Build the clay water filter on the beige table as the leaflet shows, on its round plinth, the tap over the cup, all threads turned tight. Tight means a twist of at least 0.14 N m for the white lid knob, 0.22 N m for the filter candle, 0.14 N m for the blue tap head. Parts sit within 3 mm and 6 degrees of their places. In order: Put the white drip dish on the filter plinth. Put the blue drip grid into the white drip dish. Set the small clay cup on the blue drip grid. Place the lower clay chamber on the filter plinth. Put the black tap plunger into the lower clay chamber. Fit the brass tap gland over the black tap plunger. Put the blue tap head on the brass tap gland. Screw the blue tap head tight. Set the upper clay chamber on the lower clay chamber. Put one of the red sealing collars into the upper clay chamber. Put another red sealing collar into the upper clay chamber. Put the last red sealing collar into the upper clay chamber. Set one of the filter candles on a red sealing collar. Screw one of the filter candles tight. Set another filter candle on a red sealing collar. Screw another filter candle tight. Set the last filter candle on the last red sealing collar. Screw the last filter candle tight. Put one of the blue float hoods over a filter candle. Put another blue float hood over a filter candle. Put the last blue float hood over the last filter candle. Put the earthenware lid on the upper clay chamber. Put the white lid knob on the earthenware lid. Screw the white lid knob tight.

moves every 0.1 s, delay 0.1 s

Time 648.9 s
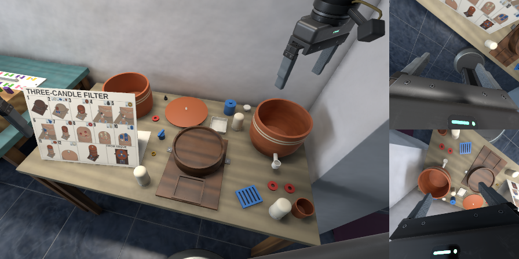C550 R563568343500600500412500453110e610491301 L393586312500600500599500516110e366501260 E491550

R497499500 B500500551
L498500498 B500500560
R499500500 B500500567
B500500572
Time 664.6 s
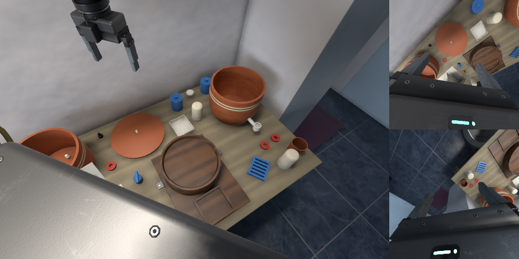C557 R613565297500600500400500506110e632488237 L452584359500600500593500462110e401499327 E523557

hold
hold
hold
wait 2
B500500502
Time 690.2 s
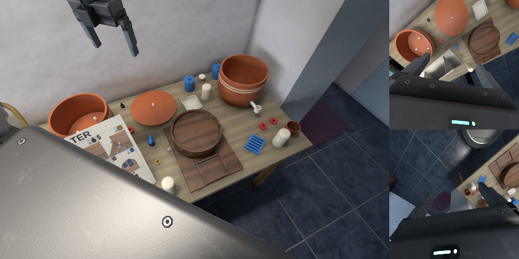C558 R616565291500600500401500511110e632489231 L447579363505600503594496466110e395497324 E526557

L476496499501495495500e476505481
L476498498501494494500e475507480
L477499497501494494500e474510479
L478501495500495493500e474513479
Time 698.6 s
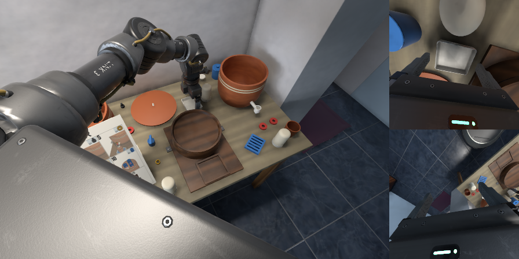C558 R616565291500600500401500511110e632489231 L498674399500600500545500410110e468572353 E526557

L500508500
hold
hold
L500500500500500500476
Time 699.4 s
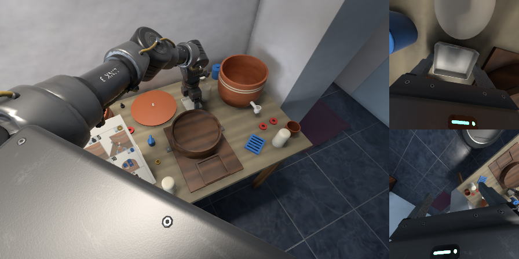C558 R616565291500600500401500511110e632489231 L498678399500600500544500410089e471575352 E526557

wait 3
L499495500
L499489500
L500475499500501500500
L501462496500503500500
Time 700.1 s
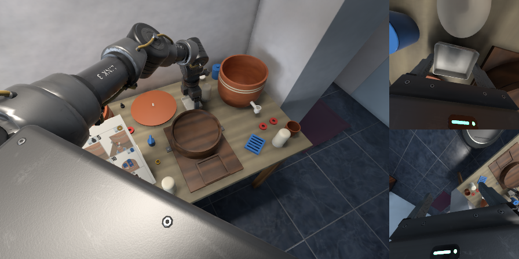C558 R616565291500600500401500511110e632489231 L498675399500600500544500410089e469574352 E526557

L503449490500510500500
L504444481499518500500
L507449469499525500500
L511457457499529500500
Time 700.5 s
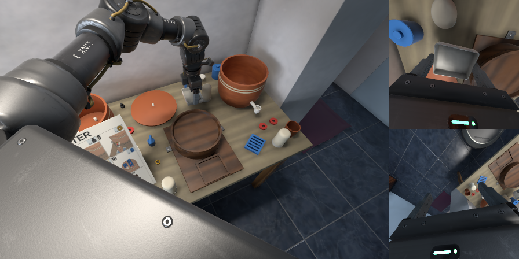C558 R616565291500600500401500511110e632489231 L499655394500600501528501404089e460558357 E526557

L513471447499531500500
L515483441499531500500e497477499
L515495438499530501500
L516501437500530501500
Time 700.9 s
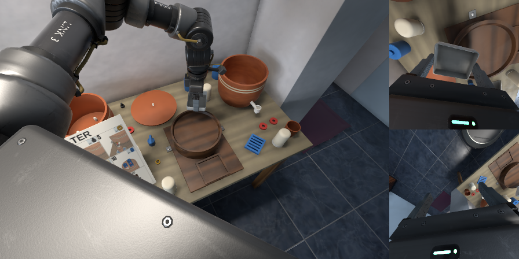C557 R616565291500600500401500511110e632488231 L505644373500600501487501401089e454544358 E526557

L517504436499531500500
L516505437499531500500
L516505437499531500500
L516505437500530500500e535502493
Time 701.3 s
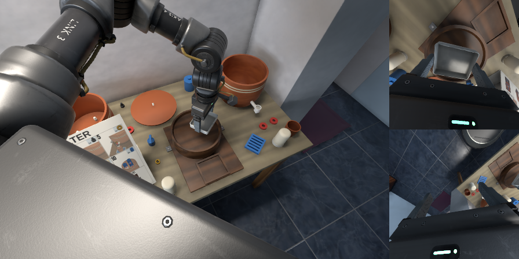C558 R616565291500600500401500511110e632488231 L511646348500600500447500415089e460542357 E526557

L516509438500530500500e540503491
L514515441499530500500
L512529451499527500500
L509540464499521500500
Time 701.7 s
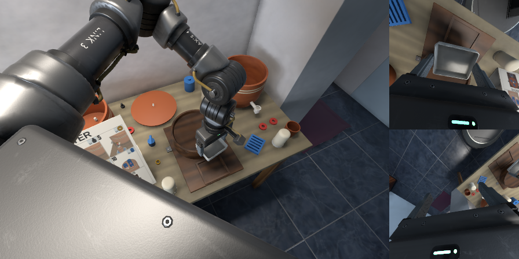C557 R616566291500600500401500511110e632489232 L517651324500600500417500444089e475546354 E526557

L505540481500513500500
L501532492
L500518498
hold
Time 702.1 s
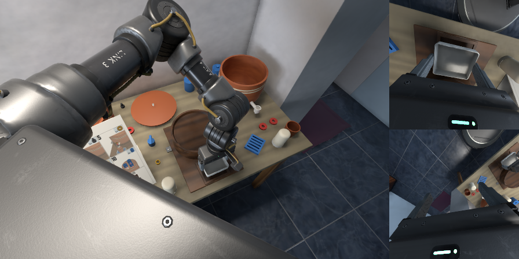C558 R616566291500600500401500511110e632489231 L519666317500600500409500458089e484559350 E526557

L500500500
L499499500500501500500
hold
L500500500500500500500
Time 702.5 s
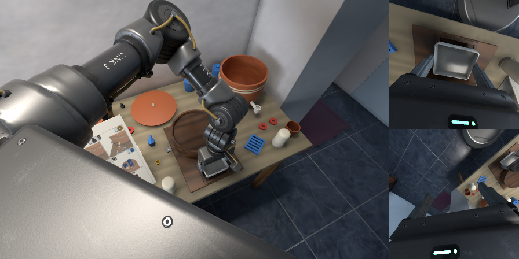C557 R616565291500600500401500511110e632489231 L519666317500600500409500458089e483560350 E526557

hold
L500500500
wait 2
L500506499
L500512499
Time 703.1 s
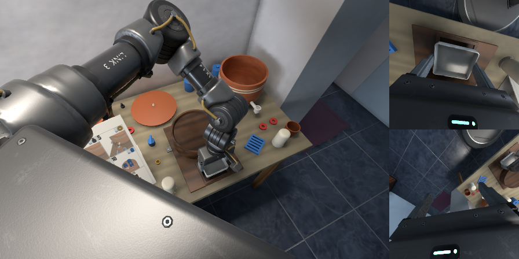C558 R616565291500600500401500511110e632489231 L519666317500600500409500458089e483560350 E526557

L500515499
L500513500e502508498
L500511499
L500508500
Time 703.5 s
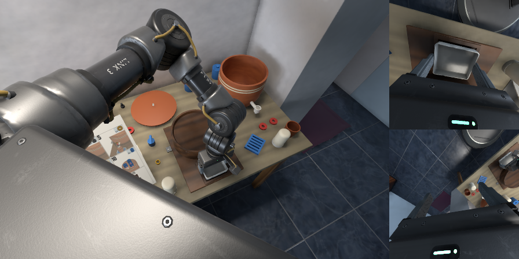C558 R616565291500600500401500511110e632489231 L519672316500600500409500458089e484564349 E526557

L500507500
L500507500
hold
hold
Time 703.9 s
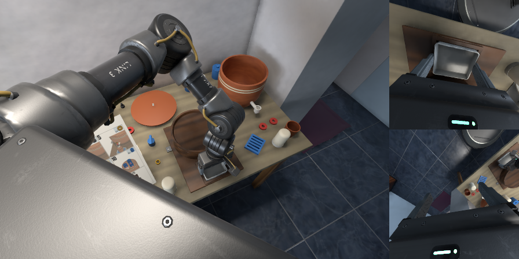C558 R616565291500600500401500511110e632489231 L520675316500600500409500458089e484567349 E526557

hold
L500500500500500500513
hold
hold
hold
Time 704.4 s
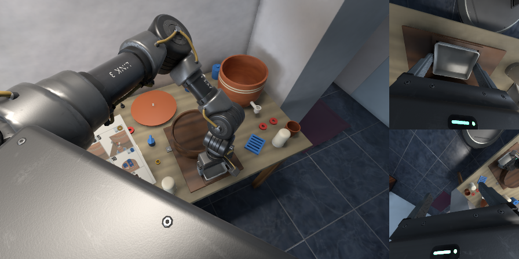C557 R616565291500600500401500511110e632489231 L520675316500600500409500458102e484567349 E526557

hold
hold
L499489500
L499477502
L499463511
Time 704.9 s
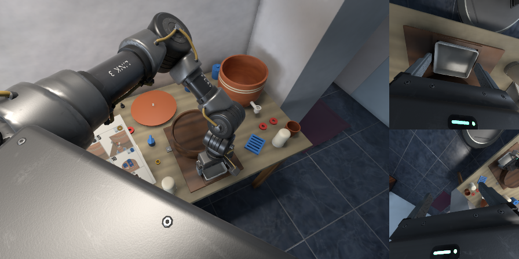C558 R616565291500600500401500511110e632489231 L519672316500600500409500458102e484566349 E526557

L497455521e486458510
Re500500499 L496450529e479453511
L496450533e476454509
L496451534e474457507
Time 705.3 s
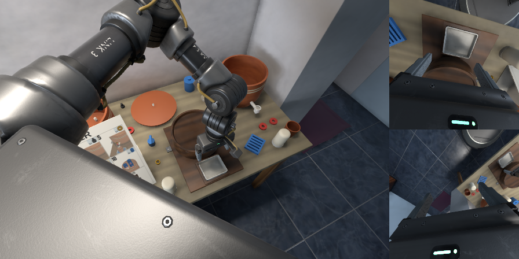C557 R616565291500600500401500511110e632489231 L518654325500600500409500458102e479551353 E526557

L496453533e475459504
L497463526e480468502
L498474517e487478500
L499486509
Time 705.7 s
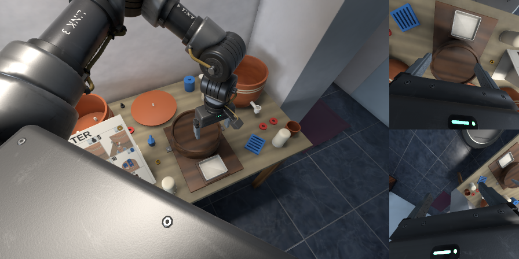C557 R616565291500600500401500511110e632489231 L517638337500600500409500458102e469535354 E526557

L499495504500500500500
hold
hold
hold
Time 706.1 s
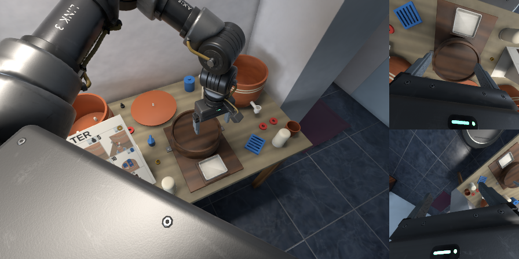C558 R616565291500600500401500511110e632489231 L516635338500600500409500458102e467532354 E526557

B504500500
B517500500
B533500500
B544500500
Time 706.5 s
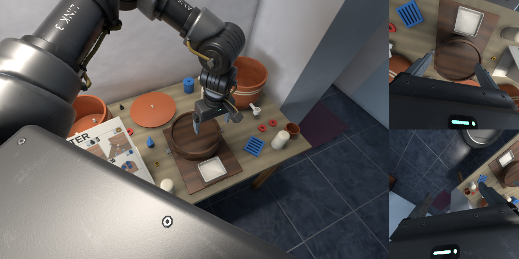C557 R617564292501600500401501511110e632489232 L517635339501600501409501458102e468533355 E526557

B549500500
B545500500
B534500500
B517500500
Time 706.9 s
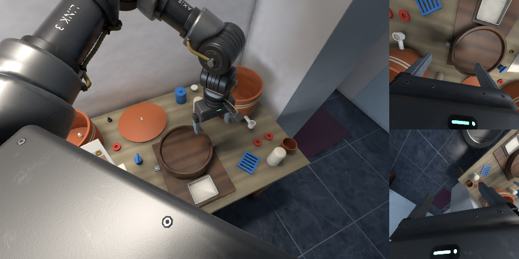C558 R616566291500600499401500511110e630488228 L516636337500600499409500458102e466532351 E526557

B504500506
B499500519
R497498497 B499500537
B500500552
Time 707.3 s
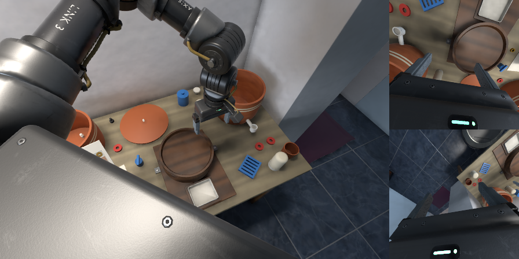C557 R616565292500600500401500511110e632489231 L517635339500600500409500458102e469533356 E526557

R499502507 L499503504499499500500 B500500562
L498501502 B500500566
B500500564
B500500557
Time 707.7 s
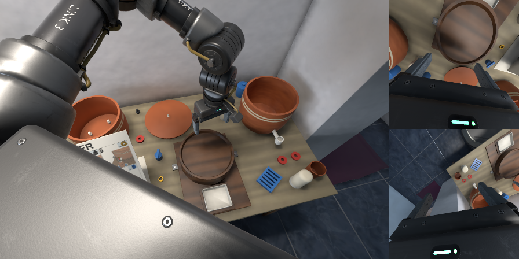C558 R616565292500600499401500511110e632488228 L516635338500600499410500457102e470532354 E526557

B500500546
L502500500 B500500531
R503501500 B500500514
R502500498 L502500499
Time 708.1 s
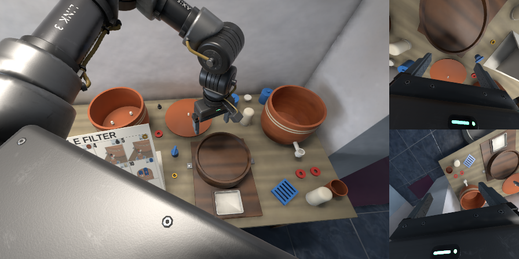C558 R616565292500600499401501511110e632488231 L516635338500600500410500457102e468532354 E526557

hold
hold
hold
hold
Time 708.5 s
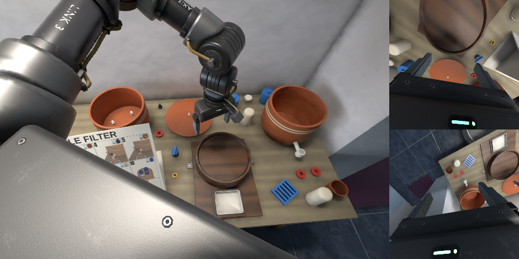C557 R616565292500600500401500511110e632489232 L516635338500600500410500457102e467533355 E526557

hold
hold
hold
R493509500
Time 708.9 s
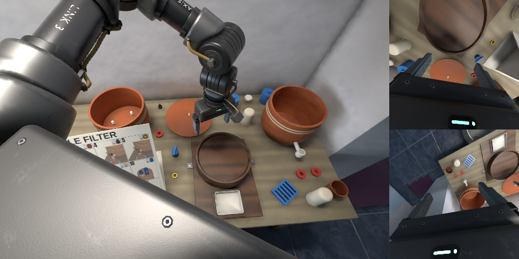C557 R616565291500600500401500511110e632489231 L516635338500600500410500457102e467533354 E526557

R484520502500498500486
R474534504500495500500
R468542505500492500500
R466548505500489500500e501517530
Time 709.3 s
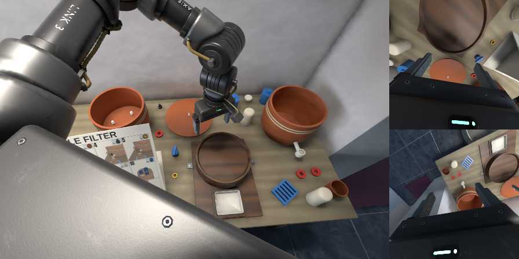C557 R609575292501600500400501506096e633491235 L516635338500600500410500457102e467533354 E526557

R466551504500487501500e498518534
R468553503500486501500
R471555503500485501500
R475558503501485500500
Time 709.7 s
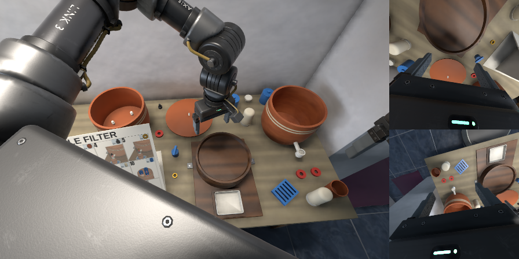C557 R596595294500600499401500489096e633499249 L517635338500600500410500457102e468533354 E526557

R479558503501485500500
R484559502500486500500e495538536
R487560502500486501500e494542533
R491561501501486501500e497546527
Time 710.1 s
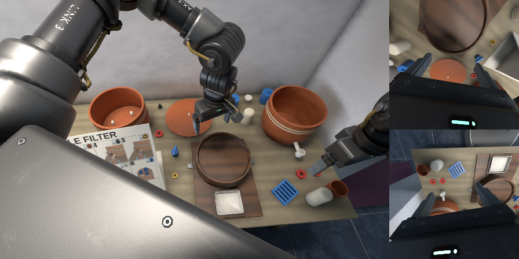C558 R588619295501600499405500469096e631513265 L516635338500600500410500457102e467533354 E526557

R494561500501485500500e503559521
R497562500501485500500
R499562500500486500500e505563509
R501560500500488500500e503560505
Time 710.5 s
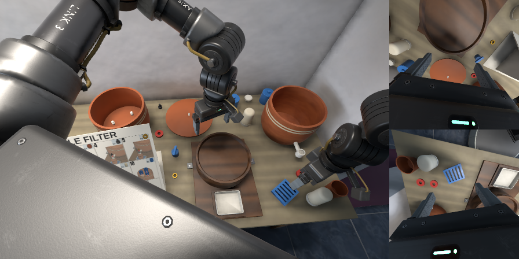C558 R586644295500600500413500450096e631535274 L516635338500600500410500457102e467533354 E526557

R500557499500490500500
R500546500501494500500
R500533500
R500516500
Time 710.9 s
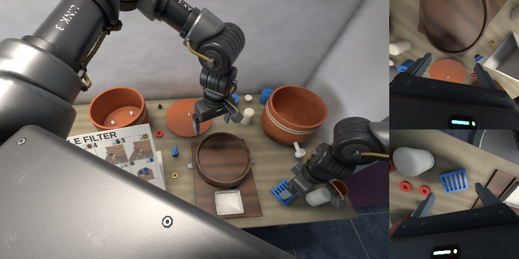C558 R586665295500600500420500440096e630556276 L516635338500600500410500457102e467533354 E526557

hold
R500500500
hold
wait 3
R500508500
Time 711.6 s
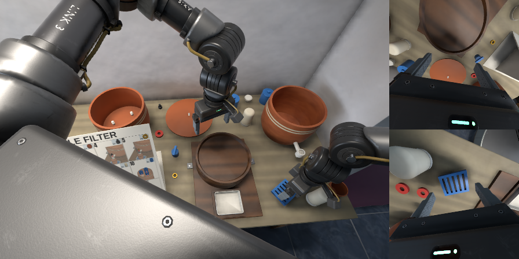C558 R586667295500600500420500440096e630560275 L516635338500600500410500457102e467533354 E526557

R499516500e498517499
R499522500e499525496
R500521501e499522496
R500518500e498518497
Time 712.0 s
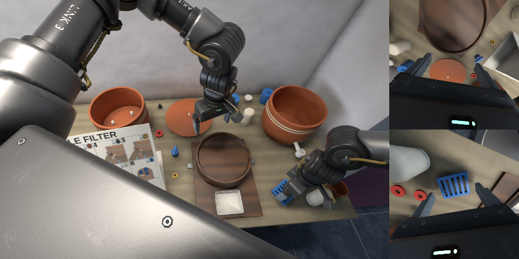C558 R586672295500600500420500440096e630565275 L516635338500600500410500457102e467533354 E526557

R500513500
R499507500
hold
hold
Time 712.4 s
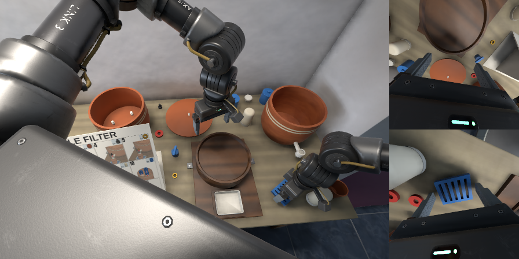C558 R586678295500600500420500441096e629570274 L516635338500600500410500457102e467533354 E526557

R500500499500500500478
hold
hold
R500500500
hold
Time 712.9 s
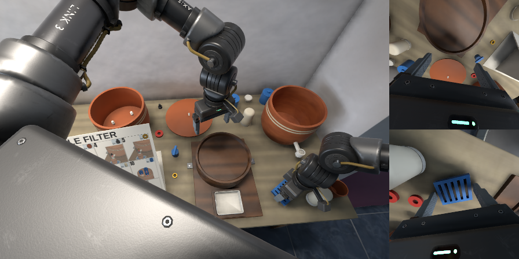C558 R586678295500600500420500440079e629571274 L516635338500600500410500457102e467533354 E526557

hold
hold
R500500500500500500496
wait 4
R500495500
R498489500500499500500
R492478498500495500500
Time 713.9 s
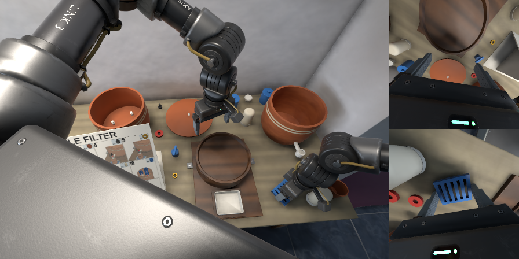C558 R586678295500600500420500440077e629570274 L516635338500600500410500457102e467533354 E526557

R483472497500489500500
R475474495500478500500
R471481495499468500500e481486520
R470485494499462500500e479487521
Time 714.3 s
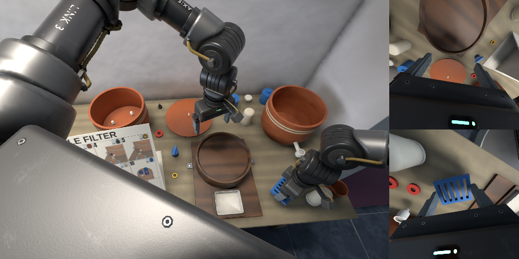C557 R580668294500600501430500429077e628564277 L516635338500600500410500457102e467533354 E526557

R471487494500461500500e478488520
R472488494500461500500e478489519
R472488494500461500500e476489519
R471487494500461500500
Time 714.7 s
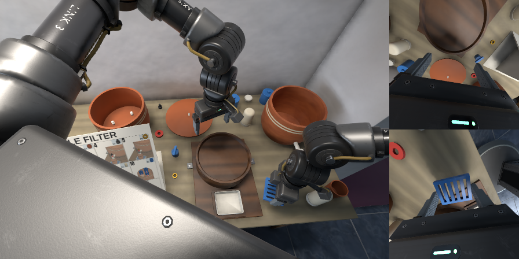C558 R569663292500600500475500403077e619560285 L516635338500600500410500457102e467533354 E526557

R472487495500461500500
R472487495500461500500
R472487495500461500500
R472487495500461500500
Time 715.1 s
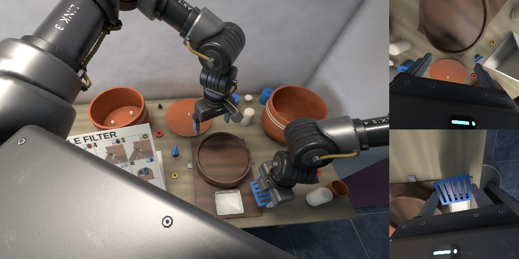C558 R557658289500600500529500404077e609556292 L516635338500600500410500457102e467532354 E526557

R472488494500461500500e469488514
R471489494500461500500e468488514
R471490494500461500500e468491512
R470495494500461500500e467496511
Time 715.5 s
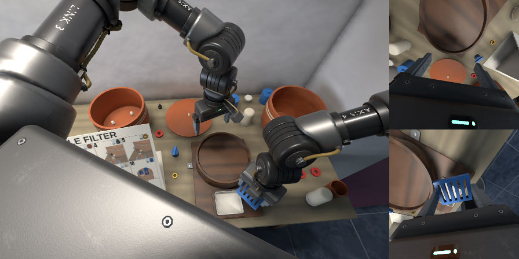C558 R546653287500600500575500433077e596552297 L516636338500600500410500457102e467533354 E526557

R471502494500462500500e468503510
R475513495500462501500e472512507 Le500499500
R480524496500463501500e482527503
R489529498500472500500e493537499
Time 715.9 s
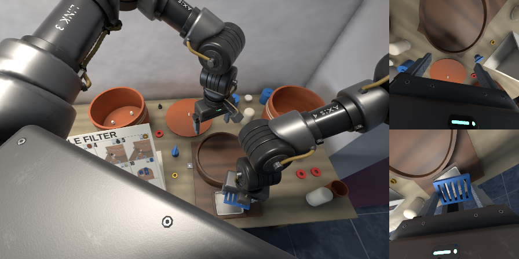C558 R535654285500600500598500481077e584552301 L517635338500600500410500457102e468533354 E526557

R496527499500484500500e500533497
R499517499500493500500e501521497
R500507499e501507499
R500501500
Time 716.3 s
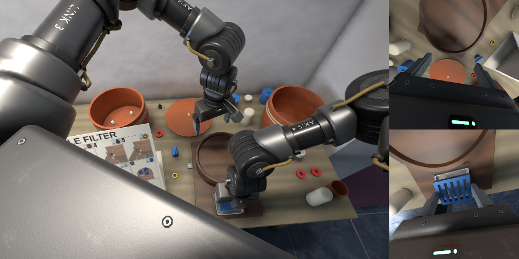C558 R532664284500600500600500508077e582564300 L516635338500600500410500457102e467532354 E526557

hold
hold
hold
hold
R500506500
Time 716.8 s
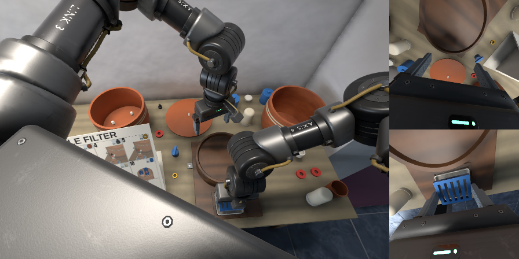C558 R532664284500600500600500509077e582564300 L516635338500600500410500457102e467533354 E526557

R500513500
R500515499
R500513499e505517496
R500510500e507518495
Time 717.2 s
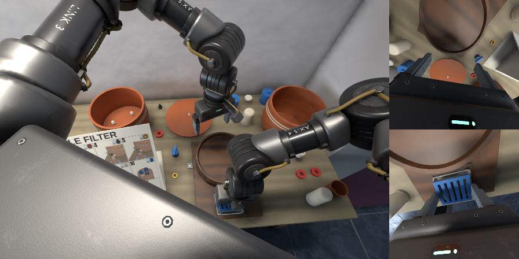C558 R532668284500600500600500509077e582568300 L516635338500600500410500457102e468533354 E526557

R500509500e507517495
R500505500
hold
hold
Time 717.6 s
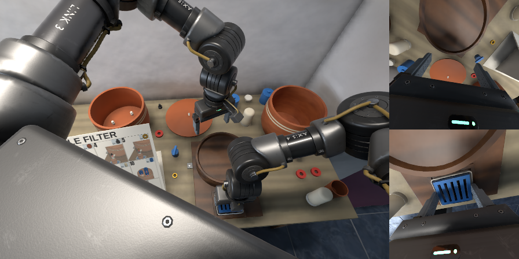C558 R532672284500600500600500509077e584574298 L516635338500600500410500457102e467532354 E526557

hold
R500500500500500500510
hold
hold
hold
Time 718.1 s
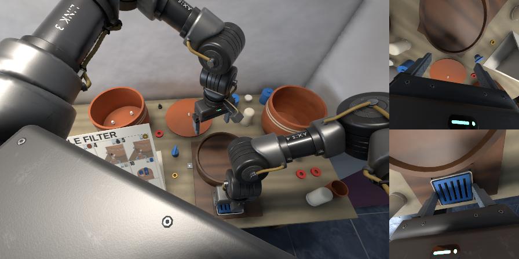C558 R532672284500600500600500509087e584574298 L516635338500600500410500457102e467532354 E526557

hold
hold
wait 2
R502487500
R508476500500501500491
